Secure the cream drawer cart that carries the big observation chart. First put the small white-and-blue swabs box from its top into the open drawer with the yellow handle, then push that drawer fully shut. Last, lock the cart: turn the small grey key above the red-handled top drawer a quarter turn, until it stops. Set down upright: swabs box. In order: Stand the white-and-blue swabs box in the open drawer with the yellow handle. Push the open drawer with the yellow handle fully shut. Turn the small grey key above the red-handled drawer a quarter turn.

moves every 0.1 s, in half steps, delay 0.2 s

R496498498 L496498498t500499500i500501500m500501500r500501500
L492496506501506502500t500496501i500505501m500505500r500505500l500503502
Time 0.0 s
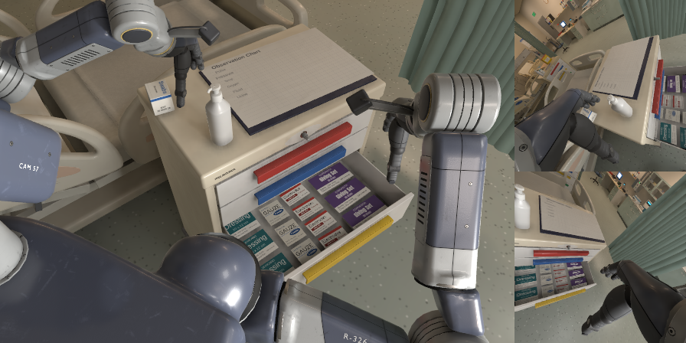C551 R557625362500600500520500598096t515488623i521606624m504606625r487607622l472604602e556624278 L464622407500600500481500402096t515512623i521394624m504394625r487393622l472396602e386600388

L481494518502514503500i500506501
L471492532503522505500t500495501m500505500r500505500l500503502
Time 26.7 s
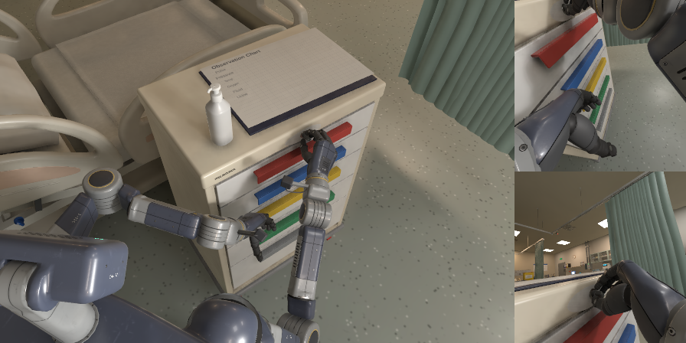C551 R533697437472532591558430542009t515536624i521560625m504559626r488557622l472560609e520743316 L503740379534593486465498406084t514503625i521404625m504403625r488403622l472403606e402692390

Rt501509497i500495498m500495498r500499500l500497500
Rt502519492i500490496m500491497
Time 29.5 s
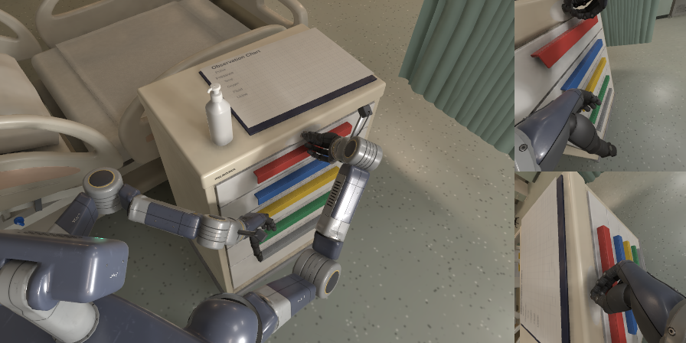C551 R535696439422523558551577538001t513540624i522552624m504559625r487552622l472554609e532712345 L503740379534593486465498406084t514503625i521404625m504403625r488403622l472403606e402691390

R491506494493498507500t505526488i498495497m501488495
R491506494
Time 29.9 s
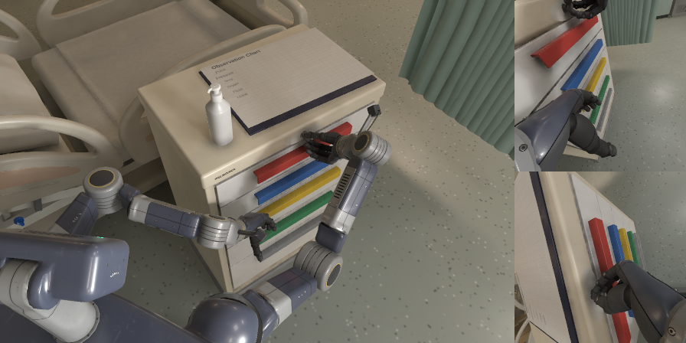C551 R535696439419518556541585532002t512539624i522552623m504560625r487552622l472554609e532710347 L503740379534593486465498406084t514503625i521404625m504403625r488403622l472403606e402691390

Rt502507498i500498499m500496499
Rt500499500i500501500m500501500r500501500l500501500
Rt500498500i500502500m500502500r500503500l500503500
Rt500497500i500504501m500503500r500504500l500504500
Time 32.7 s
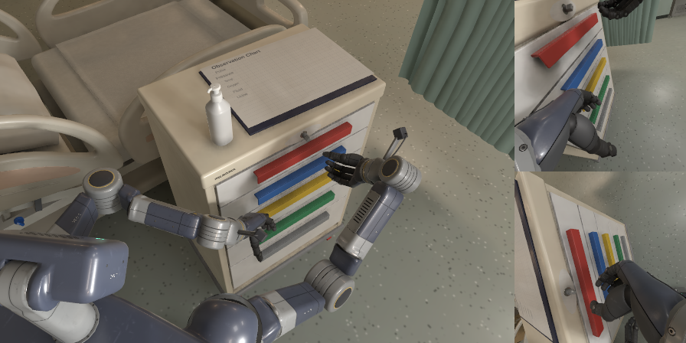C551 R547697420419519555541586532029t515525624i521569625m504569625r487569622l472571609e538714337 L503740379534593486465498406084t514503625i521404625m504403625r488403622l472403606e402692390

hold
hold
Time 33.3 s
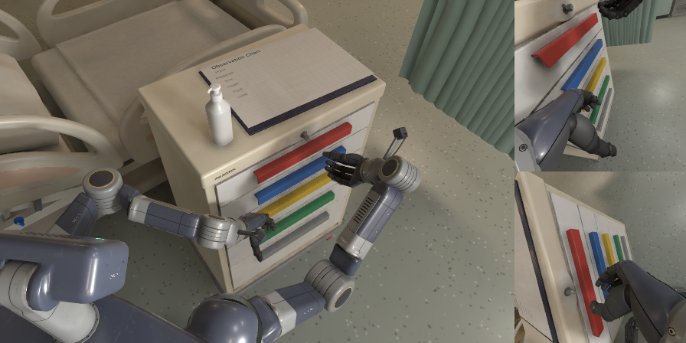C551 R547697420419519555541586532029t515525624i521569625m504569625r487569622l472571609e538714337 L503740379534593486465498406084t514503625i521404625m504403625r488403622l472403606e402692390

done
